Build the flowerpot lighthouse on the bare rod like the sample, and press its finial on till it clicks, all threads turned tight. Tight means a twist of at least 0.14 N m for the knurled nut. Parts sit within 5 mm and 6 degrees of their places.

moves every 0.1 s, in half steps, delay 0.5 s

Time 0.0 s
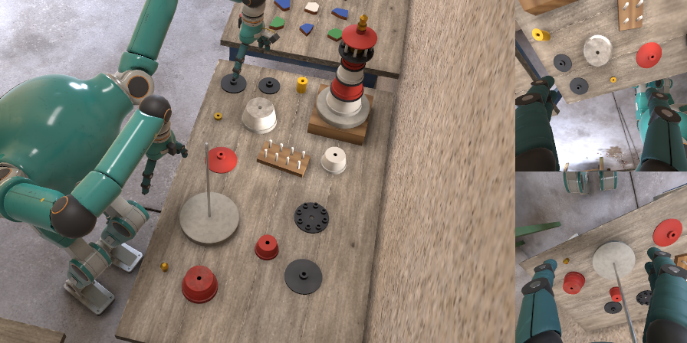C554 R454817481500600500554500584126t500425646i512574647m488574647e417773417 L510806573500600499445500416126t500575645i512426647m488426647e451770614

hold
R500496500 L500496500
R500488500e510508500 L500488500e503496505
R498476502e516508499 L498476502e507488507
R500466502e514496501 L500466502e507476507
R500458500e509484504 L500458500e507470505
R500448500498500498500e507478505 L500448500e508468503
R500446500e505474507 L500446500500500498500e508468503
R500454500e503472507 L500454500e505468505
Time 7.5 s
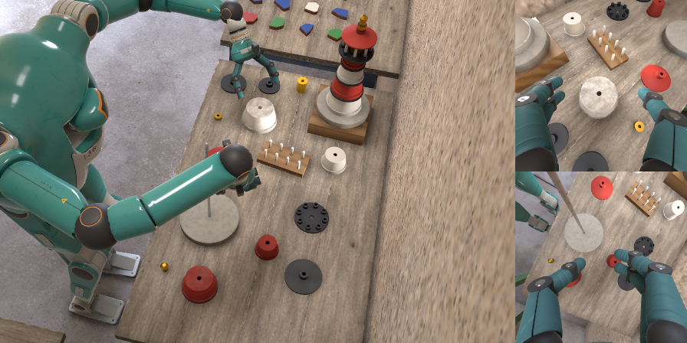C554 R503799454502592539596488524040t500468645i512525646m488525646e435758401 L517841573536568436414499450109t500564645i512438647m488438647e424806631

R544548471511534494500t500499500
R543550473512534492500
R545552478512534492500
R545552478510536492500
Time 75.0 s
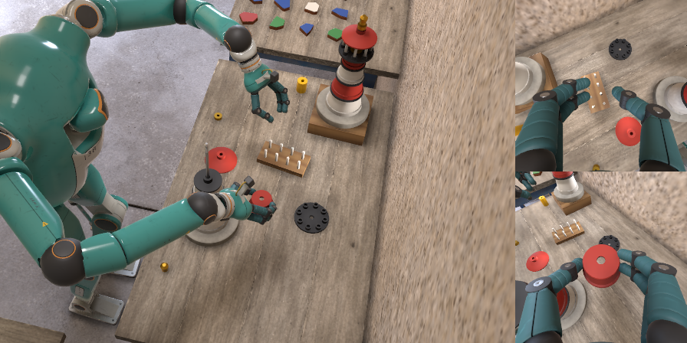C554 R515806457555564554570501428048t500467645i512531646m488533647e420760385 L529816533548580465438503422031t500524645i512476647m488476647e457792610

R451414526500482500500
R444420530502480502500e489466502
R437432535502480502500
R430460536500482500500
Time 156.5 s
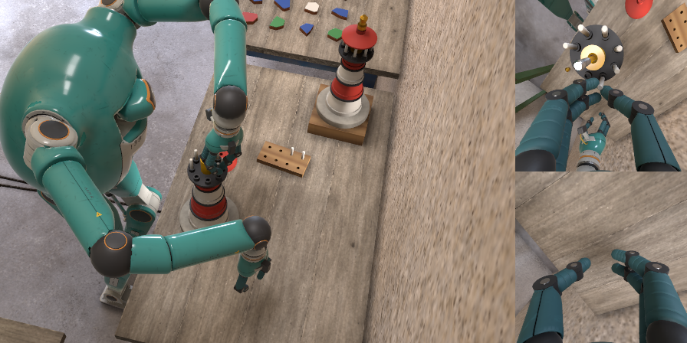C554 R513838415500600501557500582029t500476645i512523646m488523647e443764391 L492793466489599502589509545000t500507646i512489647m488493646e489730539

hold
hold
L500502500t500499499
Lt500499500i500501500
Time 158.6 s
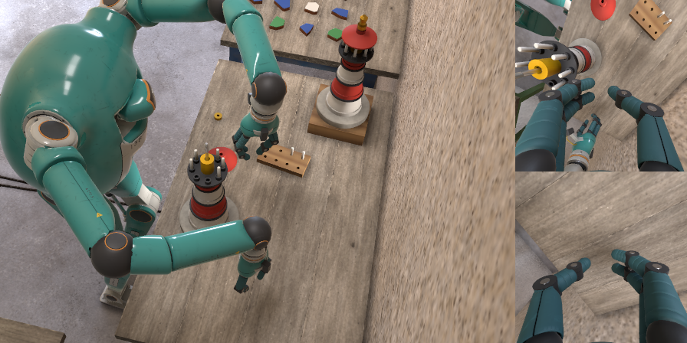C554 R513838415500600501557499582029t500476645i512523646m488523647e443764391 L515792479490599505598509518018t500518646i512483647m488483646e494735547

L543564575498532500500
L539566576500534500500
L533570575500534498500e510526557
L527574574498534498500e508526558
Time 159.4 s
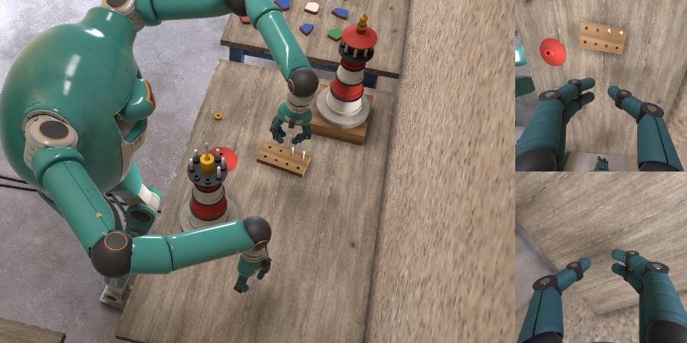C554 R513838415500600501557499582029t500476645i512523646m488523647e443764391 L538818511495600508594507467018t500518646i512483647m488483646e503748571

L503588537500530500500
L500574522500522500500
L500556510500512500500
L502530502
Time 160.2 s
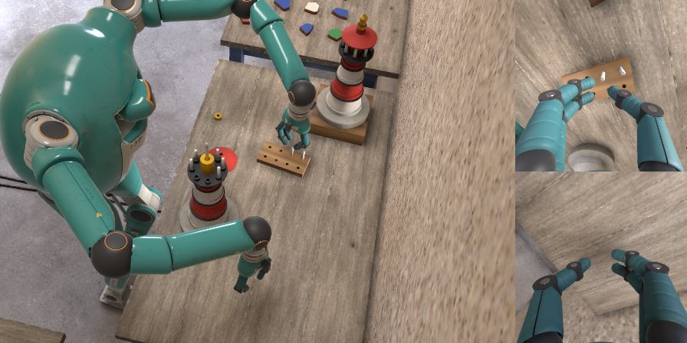C554 R513838415500600501557499582029t500476645i512523646m488523647e443764391 L542852532498600507573506432018t500518646i512483647m488483646e504765585

L502514500i500502500m500501500
L502524502498500500500t500497500i500503500m500503500
L500524502t500498499
L500516500
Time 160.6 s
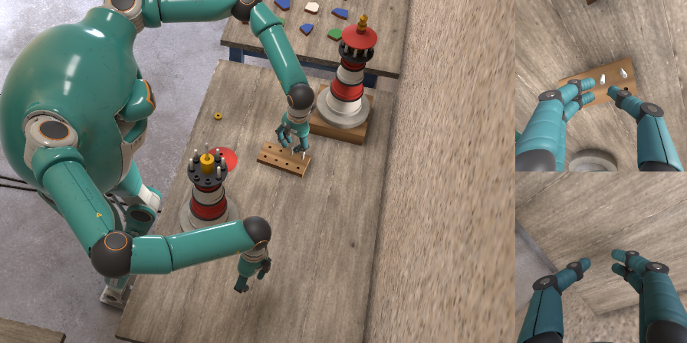C554 R513838415500600501557499582029t500476645i512523646m488523647e443764391 L543854532499600507572506431018t500518646i512483647m488483646e504766585

L500508500t500499500
Lt500500501
hold
hold
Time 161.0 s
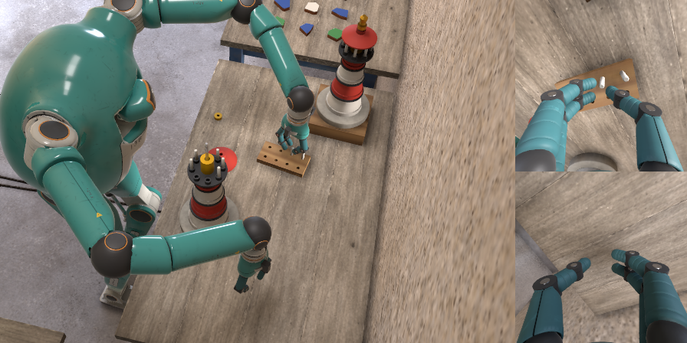C554 R513838415500600501557500582029t500476645i512523646m488523647e443764391 L543858532499600507572505431012t500515645i512486647m488485646e504768585

hold
L500500498t500495500i500504500m500504500
Li500505500m500505500
Lt500494500i500505500
Lt500494500i500505500m500505500
L500498500t500499500i500501500m500505500
L500494500i500500499m500505500
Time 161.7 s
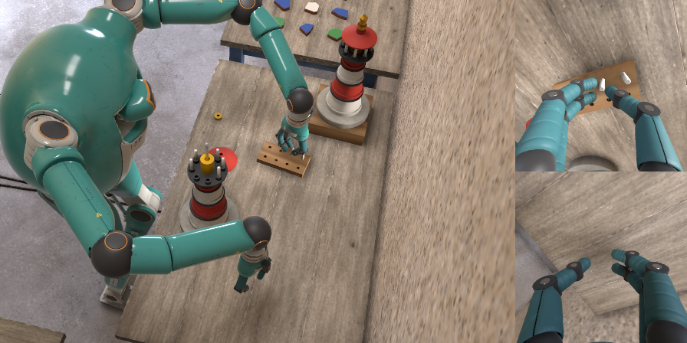C554 R513838415500600501557499582029t500476645i512523646m488523647e443764391 L543859532499600506572505431011t500514646i512486647m488486646e504769585

L500482500t500496498i500504498m500501499
L500470500
L500454500i500504499
L501442496502496502500
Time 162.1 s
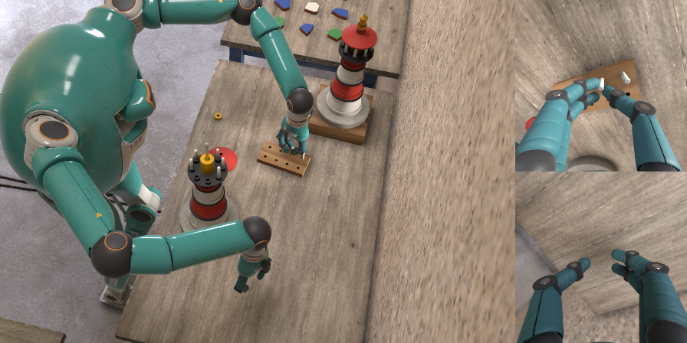C554 R513838415500600501557499582029t500476645i512523646m488523647e443764391 L543859532499600506572505431001t500509646i512490647m488492647e504769584

L503432482502488502500t500497499
L504428464500476500500e501460474
L503424448500470500500
L503420438500466500500
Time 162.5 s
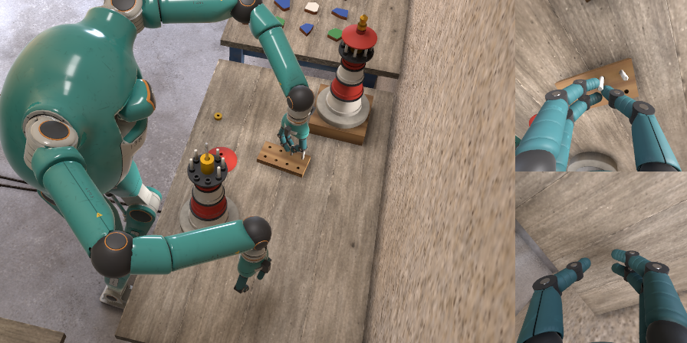C554 R513838415500600501557499582029t500476645i512523646m488523647e443764391 L543854532499600507572505431000t500508646i512490647m488494646e504765586

L500422433500466500500
L498424431500464500500
L494424430500464500500
L491424429500466500500
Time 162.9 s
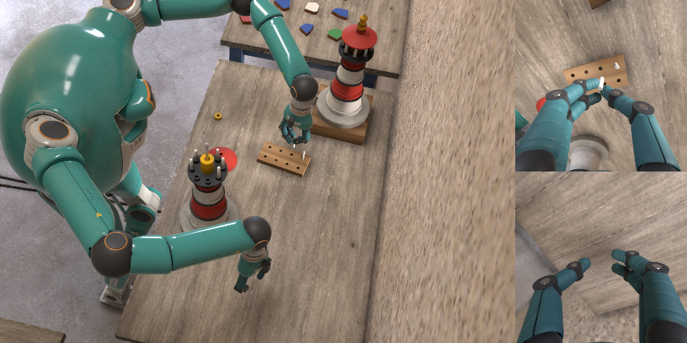C554 R513838415500600501557499582029t500476645i512523646m488523647e443764391 L544836525498600507582505443000t500508646i512489647m488494646e504757581

L484424430500466500500
L480426429500464500500
L474428430500464500500
L469428433500466500500
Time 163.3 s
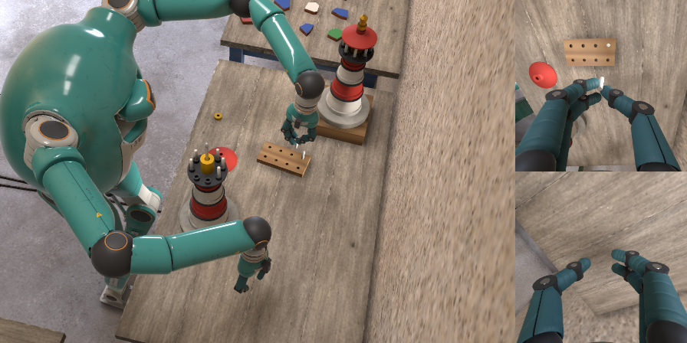C554 R513838415500600501557500582029t500476645i512523646m488523647e443764391 L543822512497600506593505464000t500508646i512489647m488494646e504750568

L463430434500466500500
L457432435500466500500
L450436438500466500500
L443438443500468500500
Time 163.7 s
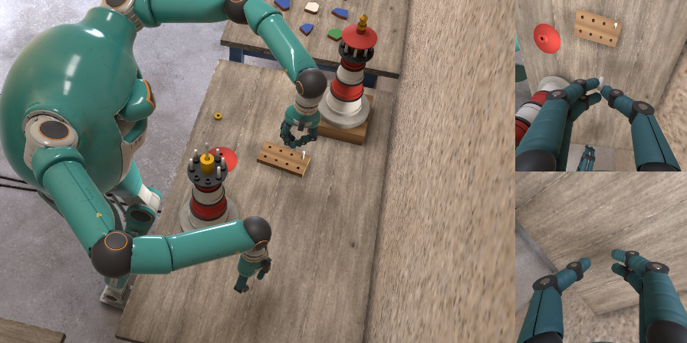C554 R513838415500600500557500582029t500476645i512523646m488523647e443764391 L539803494495600505600505493000t500508646i512489647m488494646e500744555

L435442445500478500500
L426448450500490500500
L418458457
L411466463
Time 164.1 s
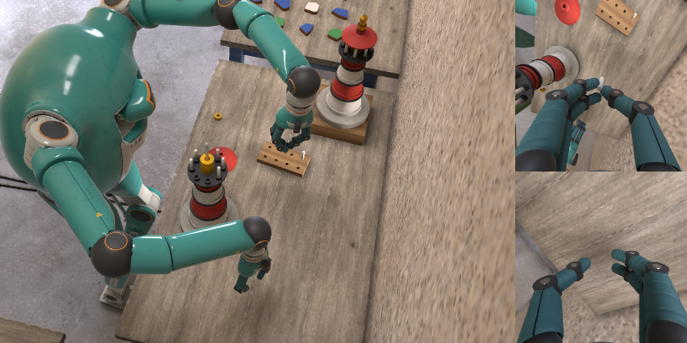C554 R513838415500600501557500582029t500476645i512523646m488523647e443764391 L531790482494600503599505515000t500508646i512489647m488494646e494737543

L404480470
L400494478
L401510486e490474510
L406528493
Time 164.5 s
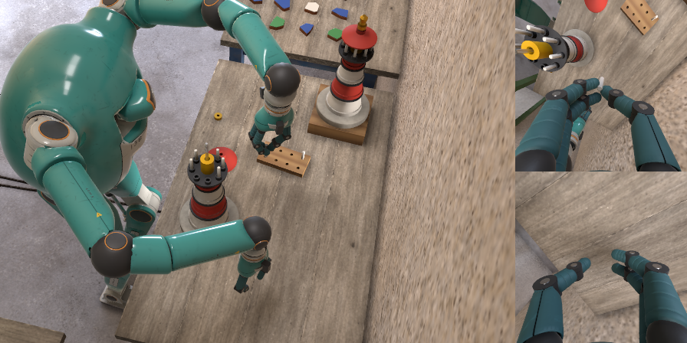C554 R513838415500600501557500582029t500476645i512523646m488523647e443764391 L516778470494600502596505529000t500508646i512489647m488494646e487730536

L421548500
L440560503
L465560504
L484550501
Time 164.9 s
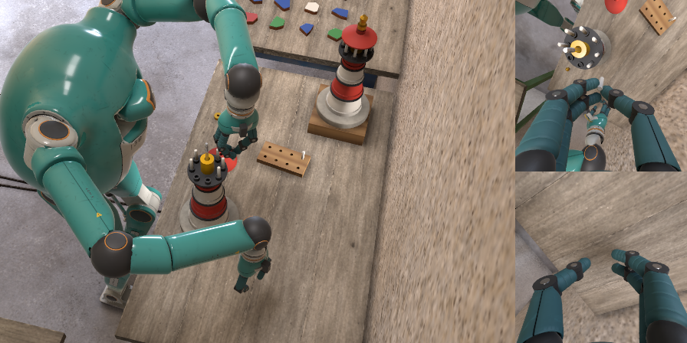C554 R513838415500600501557500582029t500476645i512523646m488523647e443764391 L495775464494600502596505529000t500508646i512489647m488494646e484724537

L494528501
L500510500
hold
hold
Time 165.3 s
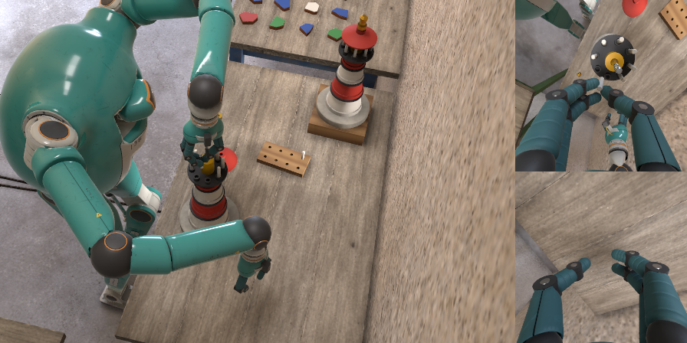C554 R513838415500600501557499582029t500476645i512523646m488523647e443764391 L479786464494600502596505528000t500508646i512489647m488494646e485724538

L502504502501500504500
L502510502503500507500
L502514500
L500514500
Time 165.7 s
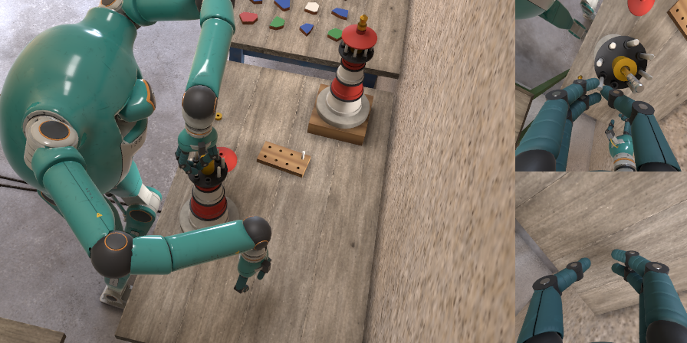C554 R513838415500600501557499582029t500476645i512523646m488523647e443764391 L478791465494600502596505529000t500508646i512489647m488494646e486726538

L500514500
L500512500
hold
hold
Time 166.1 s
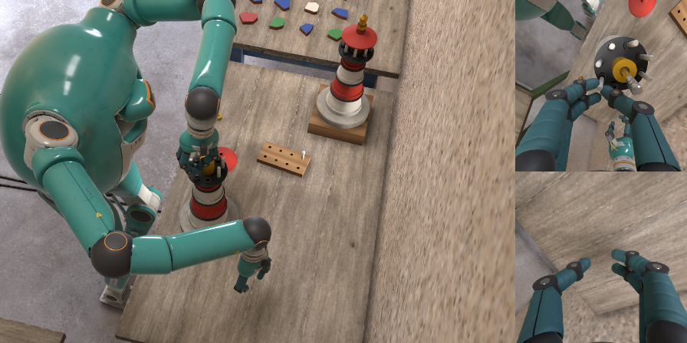C554 R513838415500600501557500582029t500476645i512523646m488523647e443764391 L478792465491600503596508529000t500508646i512489647m488494646e487728538

hold
L500502500t500499499i500502499
Lt500501500i500501500
Lt500502500i500498500m500498500
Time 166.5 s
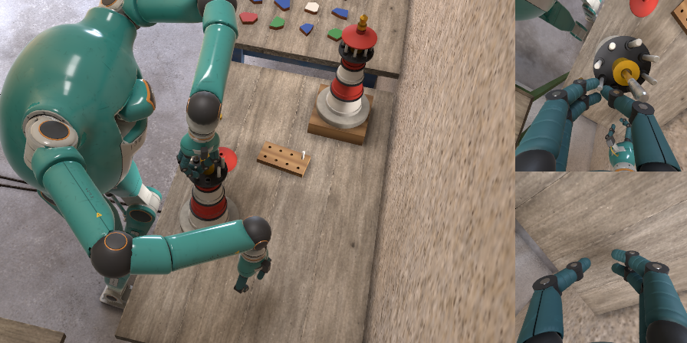C554 R513838415500600501557499582029t500476645i512523646m488523647e443764391 L478795465491600503596508529000t500508646i512489647m488494646e488729538

Lt500503500i500497500m500497500
L500488500t500504500i500496500m500495500
L500474500t500509500i500492500m500491501
L500460500t500507500i500496500m500493501
L504454499m500494501
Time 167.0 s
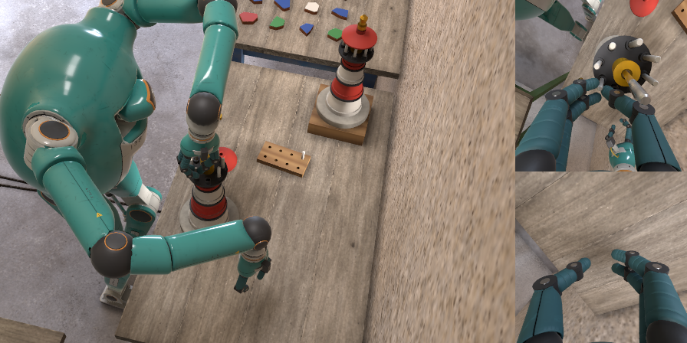C554 R513838415500600501557499582029t500476645i512523646m488523647e443764391 L478796465491600503596508529001t500509646i512489647m488493646e488729538

L525454496
L552462493i500500499
L579476492
L598492496
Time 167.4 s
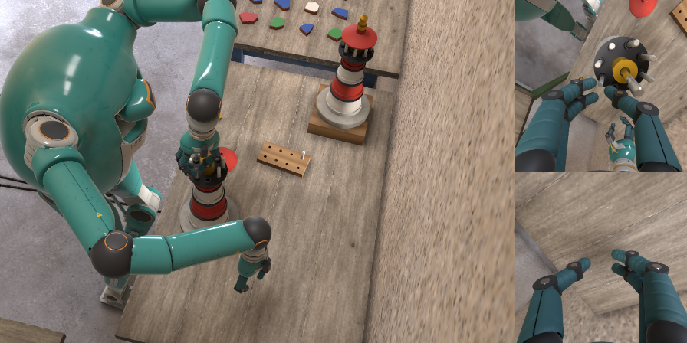C554 R513838415500600501557499582029t500476645i512523646m488523647e443764391 L478790465491600503596508529015t500516646i512483647m488486646e487727538

L607506503
L605518513
L602528523
L597536528
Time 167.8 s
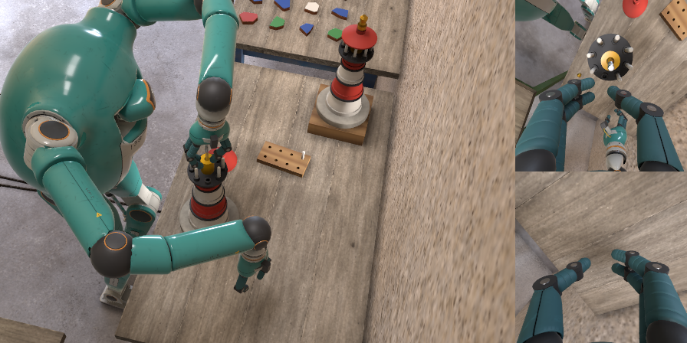C554 R513838415500600501557500582029t500476645i512523646m488523647e443764391 L488782464491600503595508529018t500518646i512483647m488483647e486727537

L593542537500506498500
L585548544500512498500
L576554550500520498500
L569560555498526498500
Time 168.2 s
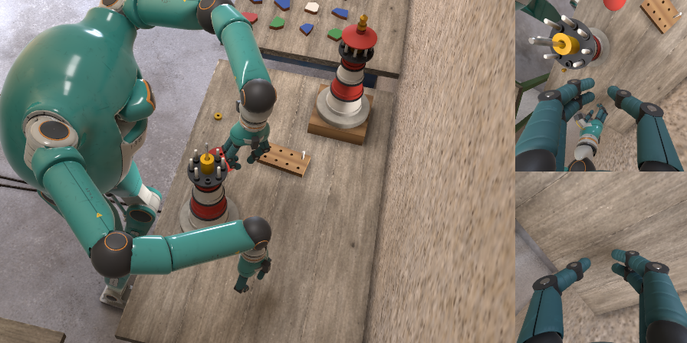C554 R513838415500600501557500582029t500476645i512523646m488523647e443764391 L511785466490599503595508529018t500518646i512483646m488483647e488734533

L562562560498528498500
L557564565500530498500
L547568567500530498500
L540570570498530498500
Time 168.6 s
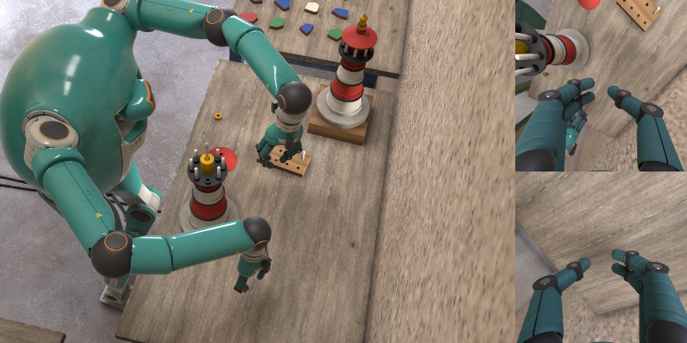C554 R513838415500600501557499582029t500476645i512523646m488523647e443764391 L530796476491600505598508520018t500518646i512483646m488483647e492743534

L535572574498528498500
L529572574498528500500
L523574573500530500500
L519576575500530498500
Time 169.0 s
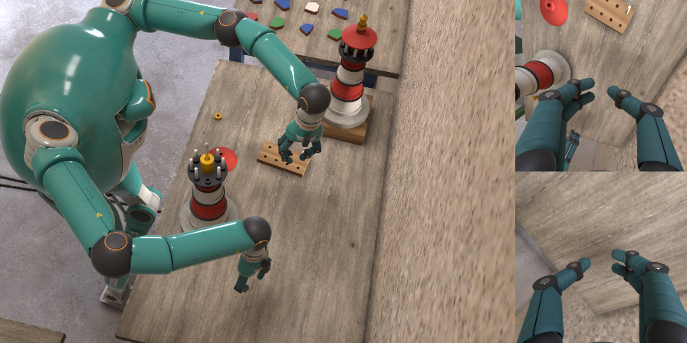C554 R513838415500600501557499582029t500476645i512523646m488523647e443764391 L542810490493600506600507498018t500518646i512483646m488483647e498750544

L513578574498528498500
L509576573498528500500
L506576570500528500500e503526551
L503576562500526500500
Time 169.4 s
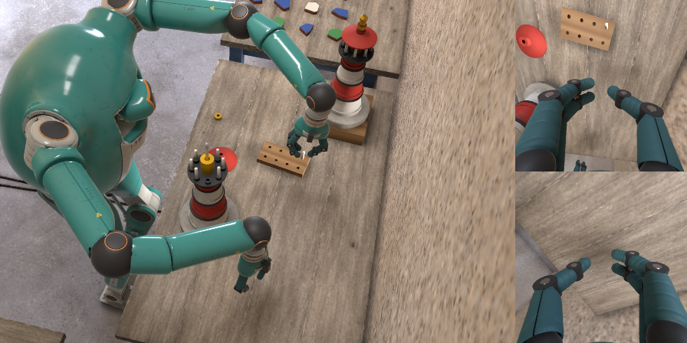C554 R513838415500600501557499582029t500476645i512523646m488523647e443764391 L549826506495600506597506476018t500518646i512483646m488483647e503757559

L500564543498522500500
L497550526498516500500
L500526510
L500508502
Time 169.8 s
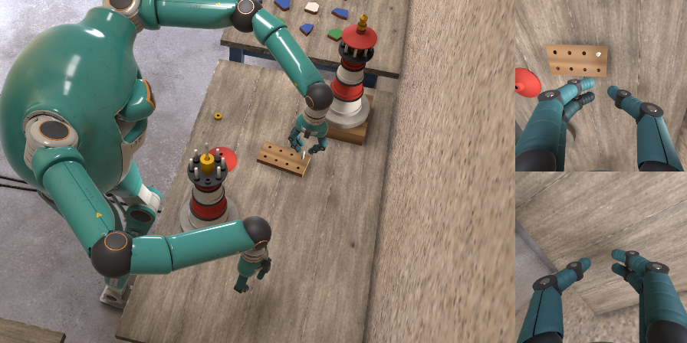C554 R513838415500600501557499582029t500476645i512523646m488523647e443764391 L551843522497600507589505455018t500518646i512483646m488483647e505763572

hold
hold
hold
L500514500502500500500t500497500i500504500m500503500
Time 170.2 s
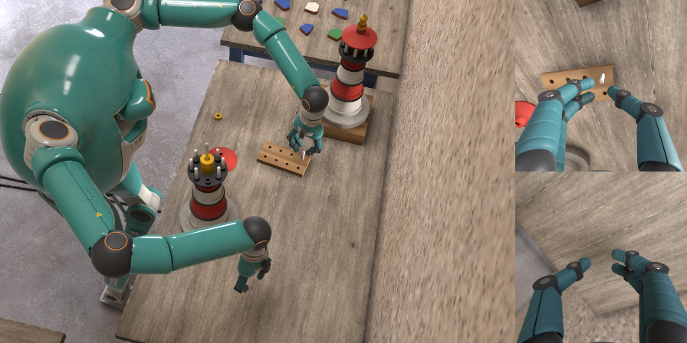C554 R513838415500600501557500582029t500476645i512523646m488523647e443764391 L551854528498600506583505445018t500518646i512483646m488483647e505768577

L500526500t500497499i500501500m500502499
L500526500t500497499i500501500
L502516500m500501500
L500508500t500498500i500501500m500501500
Lt500498500
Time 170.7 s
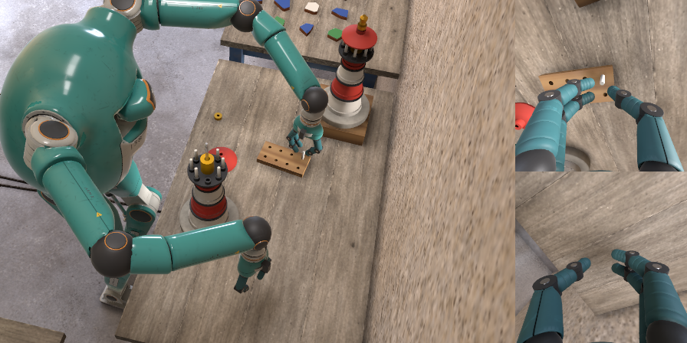C554 R513838415500600501557499582029t500476645i512523646m488523647e443764391 L551854528498600506583505445017t500517646i512483646m488483647e505769576

L500500500t500500501i500502500m500501500
Lt500499500m500501500
Lt500501500
hold
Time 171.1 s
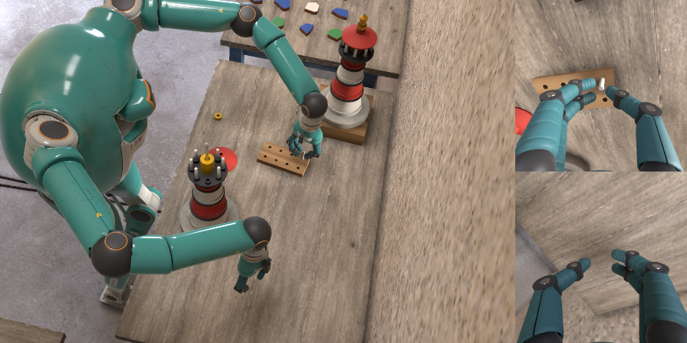C554 R513838415500600501557500582029t500476645i512523646m488523647e443764391 L551859528498600507583505445013t500515645i512484646m488485646e505771575

Lt500496500i500503500m500503500
Li500504500m500504500
Li500504500
Lt500495500i500505500m500504500
L500498500t500495500i500505500m500504500
L500496500t500501500i500499500m500504500
L500492500i500499499m500504500
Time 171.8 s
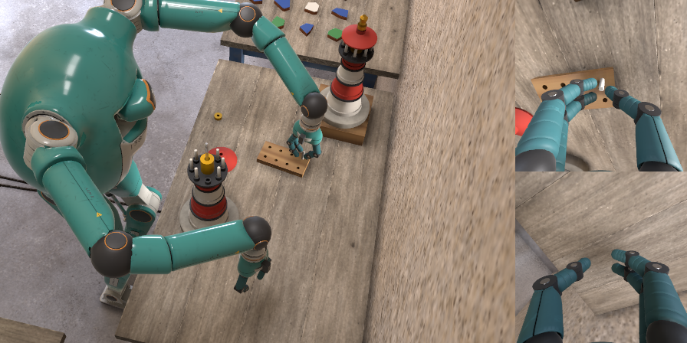C554 R513838415500600501557499582029t500476645i512523646m488523647e443764391 L551859528498600507583505445008t500512645i512487646m488488646e505771575

L500484500t500497499i500504499m500500499
L500472500t500495499i500504499m500499500
L500454500
L499440496t500497499
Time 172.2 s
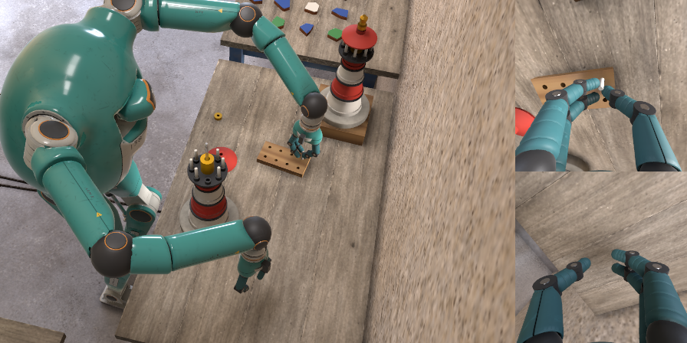C554 R513838415500600501557499582029t500476645i512523646m488523647e443764391 L551858528498600507583505445000t500509646i512490647m488492646e505771575

L502434478500500502500
L504434458
L502434435500498500500
L498434420
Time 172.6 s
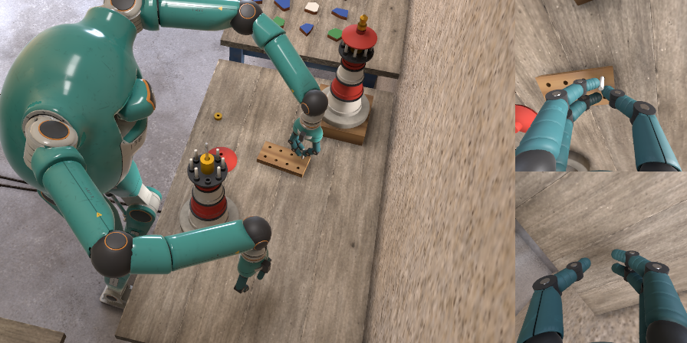C554 R513838415500600501557499582029t500476645i512523646m488523647e443764391 L551854528498600507583505445000t500508646i512490647m488493646e505767577

L495434418
L490434419500498500500
L484434418
L478436421500498500500
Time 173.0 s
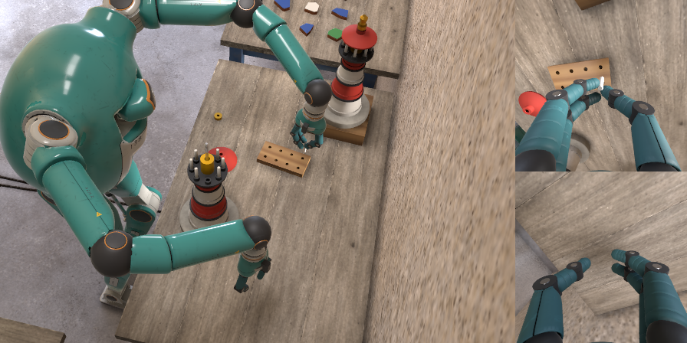C554 R513838415500600501557500582029t500476645i512523646m488523647e443764391 L552839522498600507584506445000t500508646i512490647m488493646e505761571

L472434422
L467434425500498500500
L460434428
L456436431500498500500
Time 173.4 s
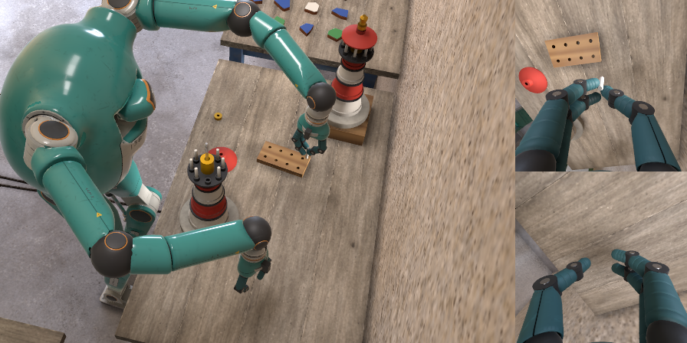C554 R513838415500600500557500582029t500476645i512523646m488523647e443764391 L550825504498600506584505447000t500508646i512490647m488493646e502756555

L449436436
L442436441500498500500
L433438445500498500500
L428442450500498500500
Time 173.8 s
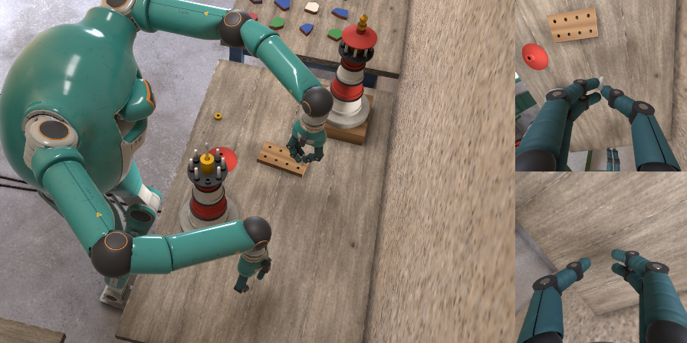C554 R513838415500600501557500582029t500476645i512523646m488523647e443764391 L543810487498600507585506448000t500508646i512490647m488493646e496751540

L422446457
L415448462500498500500
L410456471
L404462479500498502500
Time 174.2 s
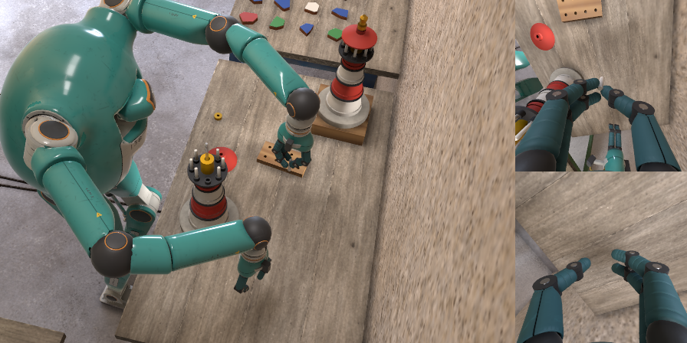C554 R513838415500600501557500582029t500476645i512523646m488523647e443764391 L532796473498600506586505449000t500508646i512490647m488493646e489744530

L401476486e491460519
L399490494500498502500
L409516500
L424538504
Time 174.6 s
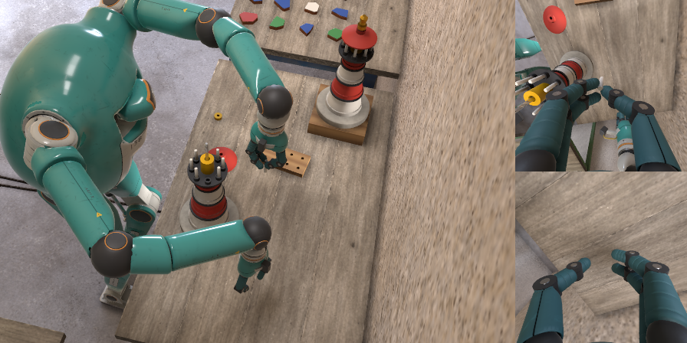C554 R513838415500600501557500582029t500476645i512523646m488523647e443764391 L514785464498600507587505450000t500508646i512490647m488493646e485735529

L452550506500498502500
L479548502
L494530501
hold
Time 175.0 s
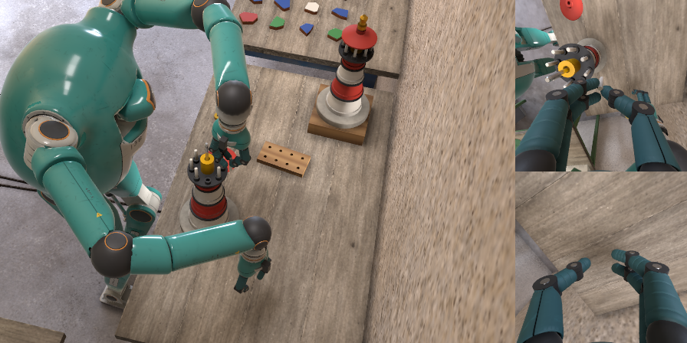C554 R513838415500600501557500582029t500476645i512523646m488523647e443764391 L492781462498600506587505452000t500508646i512490647m488493646e484728533

L500500500500500500500
hold
hold
L502504498502500498500
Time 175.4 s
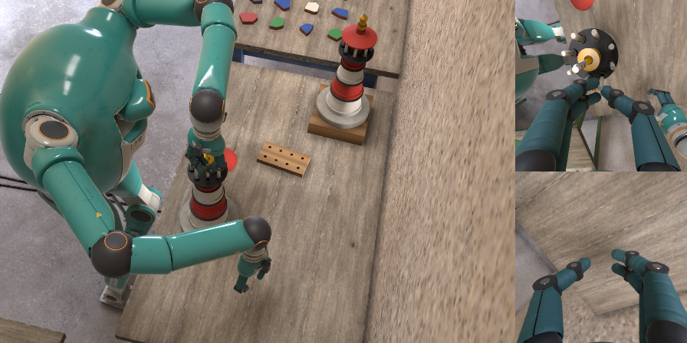C554 R513838415500600501557500582029t500476645i512523646m488523647e443764391 L483791463497600506588506452000t500508646i512490647m488493646e486730534

L503510496504500499500
L501512496
L500512500
L500514502
L502512500
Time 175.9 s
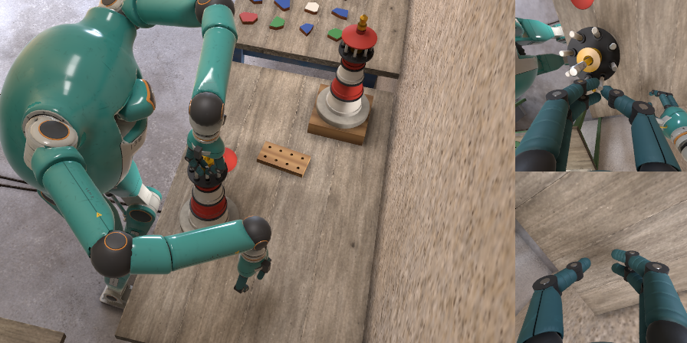C554 R513838415500600501557499582029t500476645i512523646m488523647e443764391 L483791463497600506588506452000t500508646i512490647m488493646e486730534

L502508498
L500502500
hold
hold
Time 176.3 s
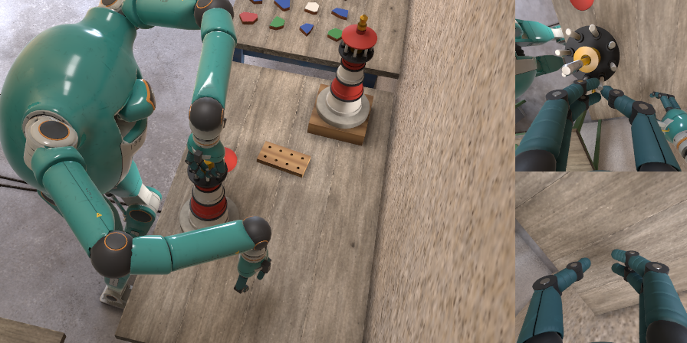C554 R513838415500600501557499582029t500476645i512523646m488523647e443764391 L483794462498600508588506452000t500508646i512490647m488493646e486732533

L500500500t500499500
L500502498i500501500
Lt500501500i500499500m500499500
L500500500t500502500i500498500m500497500
